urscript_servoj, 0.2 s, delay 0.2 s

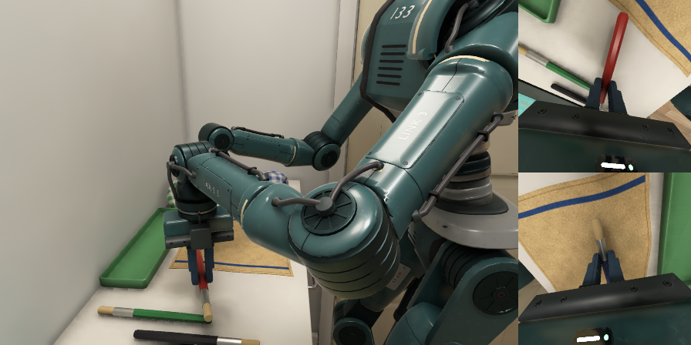R joints 31 -3 -36 80 16 -107 -53, 459 -28 828, -1 0 -100, 100 1 -1, 14. L joints 44 38 -60 98 55 -93 -19, 441 189 840, 0 1 -100, -93 -36 0, 14. Torso joints 448. Base. Camera 278 697 1208, 11 -94 -32, -99 -12 0
servoj([0.5464, -0.0498, -0.6265, 1.3940, 0.2861, -1.8707, -0.9263]) # right
rq_move(223) # right
servoj([0.7707, 0.6616, -1.0517, 1.7071, 0.9654, -1.6184, -0.3355]) # left
rq_move(223) # left
set_torso([0.448])
set_base([0.000, 0.000, 0.0000])

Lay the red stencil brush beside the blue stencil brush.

servoj([0.5573, -0.0925, -0.6508, 1.3047, 0.2686, -1.8086, -0.9111]) # right
rq_move(233) # right
servoj([0.7966, 0.6854, -1.0858, 1.7060, 0.9905, -1.5928, -0.5846]) # left
rq_move(233) # left
set_base([0.000, 0.000, -0.0002])
